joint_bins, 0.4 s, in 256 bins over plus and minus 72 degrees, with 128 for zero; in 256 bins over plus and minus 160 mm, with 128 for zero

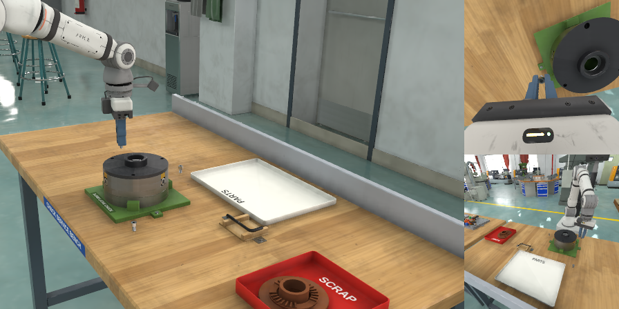R joints -22 17 97 0 65 33, 533 188 125, 1 0 -100, -19 -98 0, 12. Torso joints 347. Camera 98 -1075 580, 49 80 -35, 86 -51 4

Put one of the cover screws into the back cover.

133 116 142 128 126 123 0 128
